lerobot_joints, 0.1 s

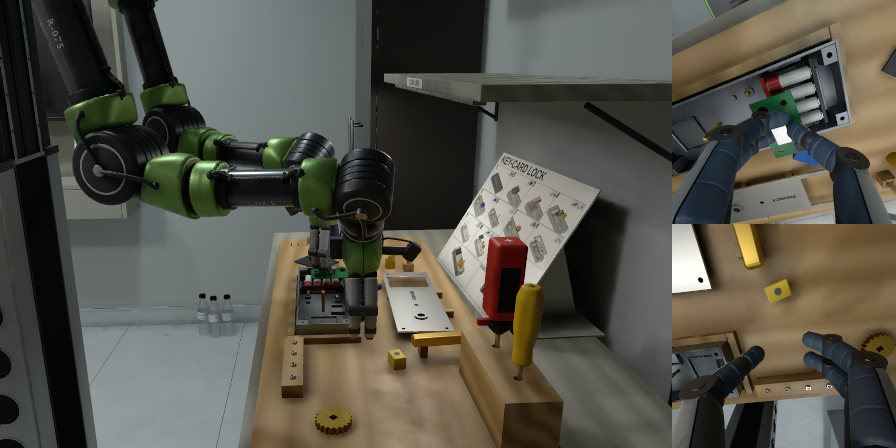R joints 16 11 83 40 -101 82, 518 -272 92, 0 1 -100, -5 -100 -1, 39, tips 0 -29 146, 12 27 147, -12 27 147. L joints -35 10 81 -39 -96 -83, 479 23 76, 1 -1 -100, 44 90 -1, 3, tips 0 11 144, 12 -4 145, -12 -14 147. Torso joints 802. Base. Camera 439 -1056 465, 5 96 -27, 100 -5 0
{"right_j1.pos": 16.0, "right_j2.pos": 10.6, "right_j3.pos": 82.9, "right_j4.pos": 40.4, "right_j5.pos": -101.2, "right_j6.pos": 82.1, "right_grip.pos": 31, "right_thumb_x.pos": 0.0, "right_thumb_y.pos": -28.8, "right_thumb_z.pos": 145.9, "right_index_x.pos": 11.5, "right_index_y.pos": 26.9, "right_index_z.pos": 146.8, "right_middle_x.pos": -11.5, "right_middle_y.pos": 27.4, "right_middle_z.pos": 147.0, "left_j1.pos": -35.3, "left_j2.pos": 10.1, "left_j3.pos": 81.1, "left_j4.pos": -39.4, "left_j5.pos": -96.3, "left_j6.pos": -83.1, "left_grip.pos": 2, "left_thumb_x.pos": 0.0, "left_thumb_y.pos": 10.9, "left_thumb_z.pos": 144.0, "left_index_x.pos": 11.5, "left_index_y.pos": -3.5, "left_index_z.pos": 144.8, "left_middle_x.pos": -11.5, "left_middle_y.pos": -14.1, "left_middle_z.pos": 146.5, "t1.pos": 802.1, "forward.pos": 0.0, "left.pos": 0.0, "turn_left.pos": 0.0}

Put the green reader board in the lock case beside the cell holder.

{"right_j1.pos": 16.0, "right_j2.pos": 10.6, "right_j3.pos": 82.9, "right_j4.pos": 40.4, "right_j5.pos": -101.2, "right_j6.pos": 82.1, "right_grip.pos": 31, "right_thumb_x.pos": 0.0, "right_thumb_y.pos": -28.7, "right_thumb_z.pos": 145.9, "right_index_x.pos": 11.5, "right_index_y.pos": 26.4, "right_index_z.pos": 146.8, "right_middle_x.pos": -11.5, "right_middle_y.pos": 27.5, "right_middle_z.pos": 147.3, "left_j1.pos": -40.2, "left_j2.pos": 11.8, "left_j3.pos": 76.6, "left_j4.pos": -37.8, "left_j5.pos": -96.7, "left_j6.pos": -77.5, "left_grip.pos": 0, "left_thumb_x.pos": 0.0, "left_thumb_y.pos": -1.5, "left_thumb_z.pos": 138.4, "left_index_x.pos": 11.5, "left_index_y.pos": 2.6, "left_index_z.pos": 142.1, "left_middle_x.pos": -11.5, "left_middle_y.pos": 0.9, "left_middle_z.pos": 140.5, "t1.pos": 802.0, "forward.pos": 0.0, "left.pos": 0.1, "turn_left.pos": 0.0}
